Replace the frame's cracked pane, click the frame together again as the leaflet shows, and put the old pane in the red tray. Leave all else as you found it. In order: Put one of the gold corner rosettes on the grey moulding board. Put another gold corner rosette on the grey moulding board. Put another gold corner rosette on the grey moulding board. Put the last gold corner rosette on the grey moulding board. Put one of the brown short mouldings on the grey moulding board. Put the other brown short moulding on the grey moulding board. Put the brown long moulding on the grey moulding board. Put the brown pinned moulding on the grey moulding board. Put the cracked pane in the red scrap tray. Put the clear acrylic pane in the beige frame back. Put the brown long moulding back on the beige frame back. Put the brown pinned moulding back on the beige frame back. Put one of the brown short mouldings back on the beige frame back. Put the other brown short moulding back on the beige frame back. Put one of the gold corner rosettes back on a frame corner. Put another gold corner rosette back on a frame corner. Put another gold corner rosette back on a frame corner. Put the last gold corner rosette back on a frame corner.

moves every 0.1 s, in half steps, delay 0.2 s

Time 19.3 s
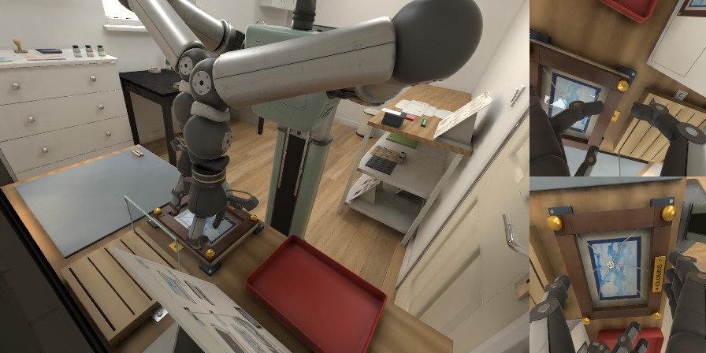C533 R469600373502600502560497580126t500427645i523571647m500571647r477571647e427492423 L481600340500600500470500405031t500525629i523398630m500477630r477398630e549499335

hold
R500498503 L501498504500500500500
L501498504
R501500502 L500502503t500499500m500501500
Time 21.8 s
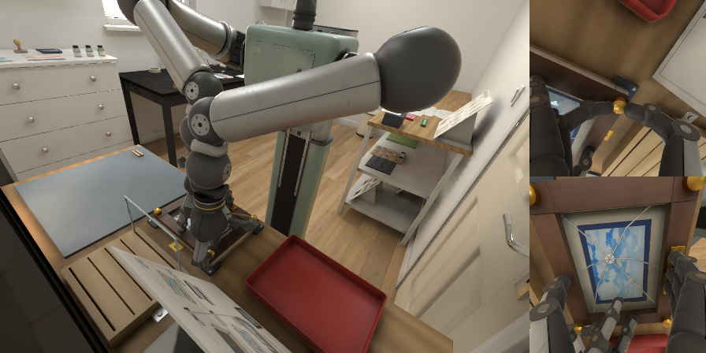C533 R472608369502600502560497580126t500427645i523572647m500572647r477572647e430498418 L482612340500600501475501403011t500517629i523408638m500488631r477414642e547507334

Rt500502501i500497501m500497501 L500484500t500489493m500519487
L500484500t500491494m500518488
L498488501m500517489
R501518504500500503500t500503501 L500490503t500492495m500516489
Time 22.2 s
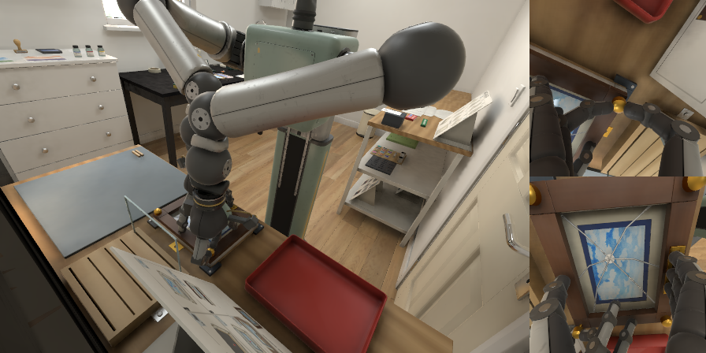C533 R472608369503600502560497580126t500426645i523572647m500572647r477572647e430498418 L482610339500600500475500403011t500516629i523411640m500488631r477418644e548505334

Rr500497501 L500490503m500515490
L500488500
L500492500
Rm500497501r500496501
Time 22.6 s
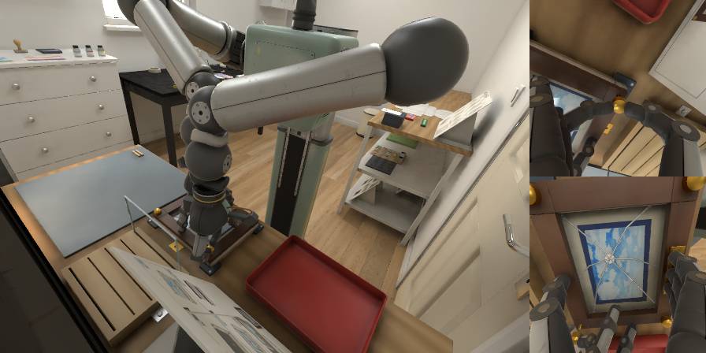C533 R472608369502600502560497580126t500426645i523572647m500572647r477572646e430498418 L482608339500600500475500403011t500517629i523411640m500488631r477418644e548505334

Rt500504502 Lt500491494m500516489
Rt500504501i500497500
R501516504t500502502i500499501m500498501r500498502
R501502504m500499501 L500498500
R497482507 L500494503
R486462515r500499501 L494484519500502500500t500490494m500517488
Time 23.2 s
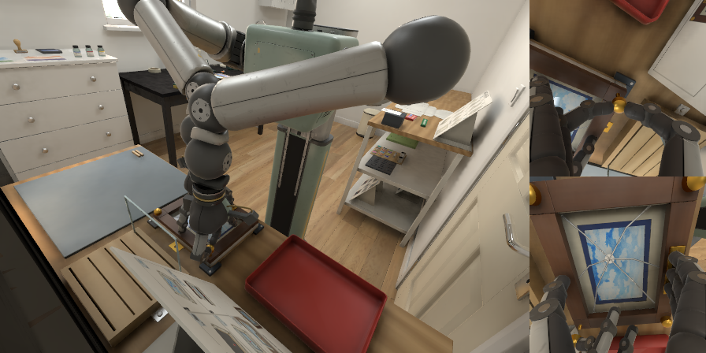C533 R472608369502600502560497580126t500426645i523571647m500571647r477571647e430498418 L482607339500600500475500403011t500517629i523411640m500488631r477418644e549504334

R471448525t500499500i500501500m500501500r500501500 L487476541498506501500
R446464545t500498499i500502499m500502499r500503499e458470547 L475482569498510501500
R424486562e442480560 L464494591500514500500
R413498567r500502499e437488570 L458500601500516497500
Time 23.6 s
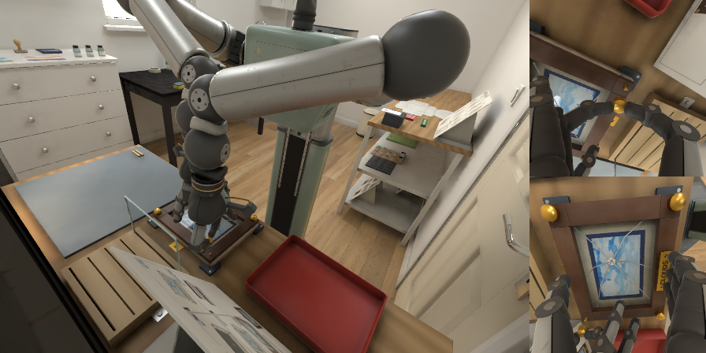C533 R468601373501600502560498580126t500427646i523571647m500571647r477571648e427493422 L480604344499600500472499404011t500517629i523411640m500488631r477418644e548503334

R411500568 L458502601500516500500
R414498566 L462500598500514500500
R417498566 L465498599500514500500
R417498566 L465498599500516500500
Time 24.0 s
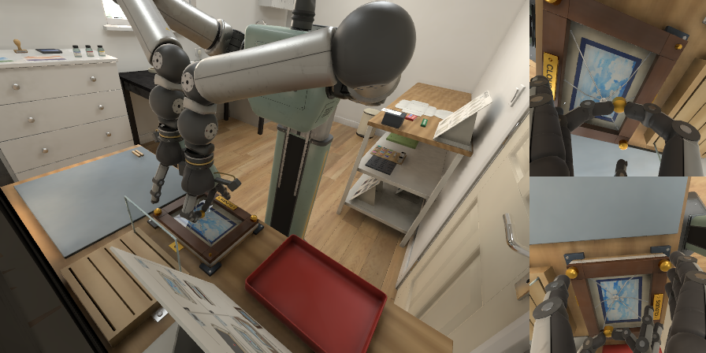C533 R449600387502600501560498580126t500426645i523573647m500573646r477573647e414490437 L471604365500600499462499408011t500517629i523411640m500488631r477418644e535502339

R415500567e448522586 L463500600501516502500
R417500566e449536587 L463500600503516500500
R419500562502500499500e456538587 L463500600502516499500
R435498551 L463500597500514500500
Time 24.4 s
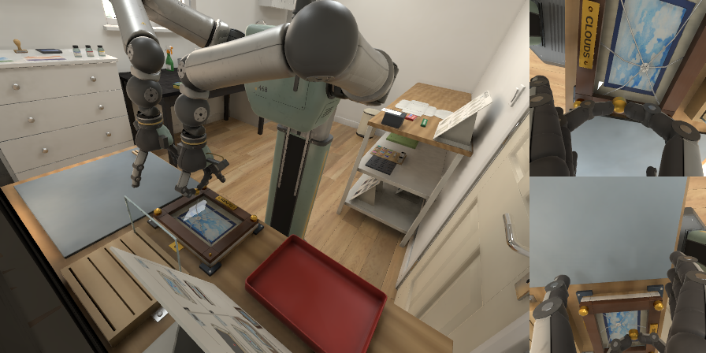C533 R430600401502600501560498580126t500426645i523573647m500573646r477573647e402491456 L462604387500600500451500413011t500517629i523411640m500488631r477418644e521503348

R457498536 L465506593501514502500
R481498518 L475528569501512502500
L487550544
L495558521
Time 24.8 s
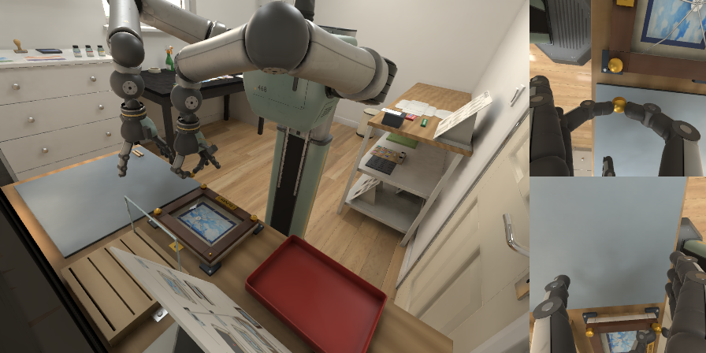C533 R417600411502600502560497580126t500426645i523573647m500573646r477573647e396497472 L454605407500600500442500419011t500517629i523411640m500488631r477418644e506505360

L499552506498502501500e483530514
L503536500e492518506
L503522500e495514503
L502508499501500502500e498508501
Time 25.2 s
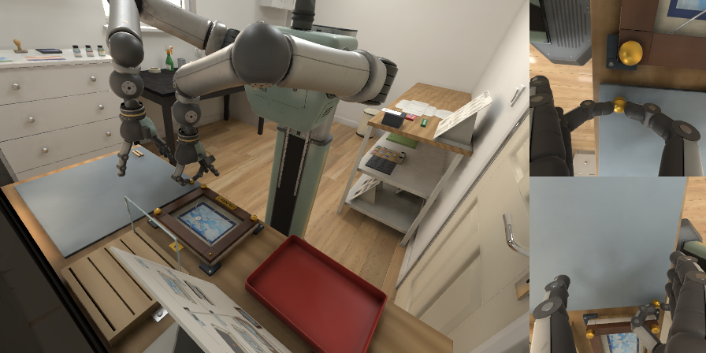C533 R417600411502600502560497580126t500426645i523573647m500573646r477573647e396497473 L452617411500600499440500420011t500517629i523411640m500488631r477418644e500512366

hold
Lt500489494m500520486
hold
Lt500488494
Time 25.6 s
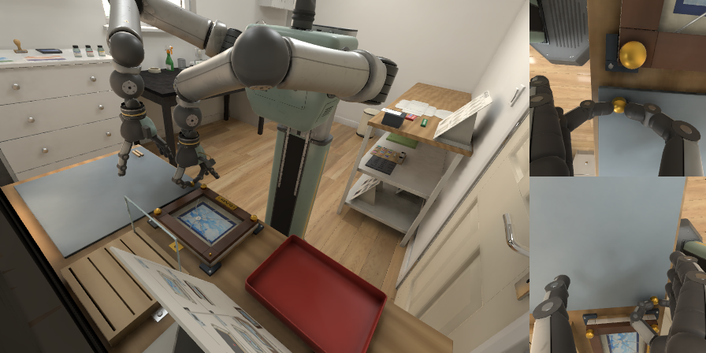C533 R417600411502600502560497580126t500426645i523573647m500573646r477573647e395497473 L453619411500600500440500420011t500517629i523411640m500488631r477418644e500513366

hold
Rt500501500m500499500 L503502500t500494497m500511493
R502496499t500504502i500497501m500497501r500498501 L503504500t500500499m500501500
Rt500500499i500498500m500499500r500499500 Lt500501500m500499500
Rt500502501i500498501m500498501 L502506499t500501500
Rt500508502i500496501m500495501r500496501 Lt500502500m500499500
Rt500499499i500501499m500500499r500500499 Lt500502501m500499501
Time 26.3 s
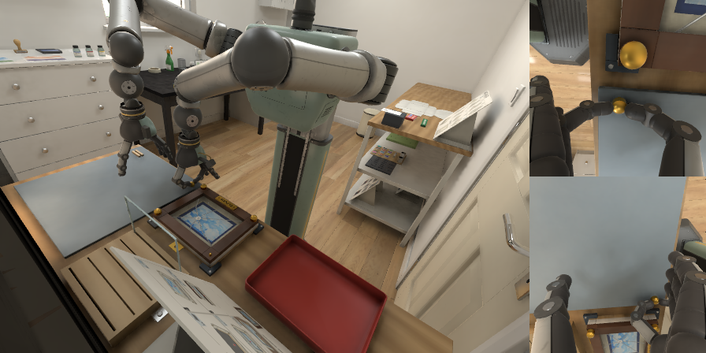C533 R417600411502600502560497580126t500428646i523571647m500571647r477572647e396497473 L452619411500600500440500420013t500518628i523411640m500487630r477418644e500513366

Rt500501500i500499500m500499500r500499500 Lt500506501i500499499m500495501r500499499
Rt500496498i500502499m500503499r500501499 L503498500t500510502i500493495m500489500r500489493
L503490500t500510501i500494496m500488500r500484490
L503476500t500505500i500488491m500493500r500484489
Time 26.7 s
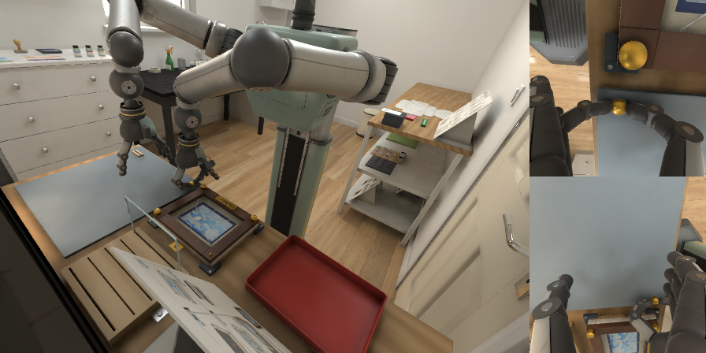C533 R417600411502600502560497580122t500429646i523570647m500569647r477570647e396496473 L452620411500600500440500420019t500521629i523411640m500484631r477418644e500514366

L504460499t500500499m500498500r500489491
L506442498m500501500r500493494
R514498492 L521440488500496500500t500498500i500496496
R535500477 L546454468500490500500
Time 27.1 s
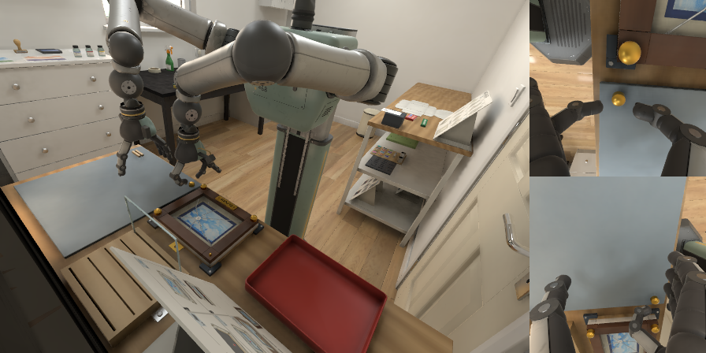C533 R417600411502600502560497580126t500427645i523571647m500571647r477571647e396496473 L453614411500600500440500420034t500527629i523401632m500475631r477402633e501511365

R560500457 L567474450500486500500i500498498
R577500443 L578490440500484500500r500499499e562488442
R587498436 L582498439502482499500
R588500438e540496408 L580498441502482499500
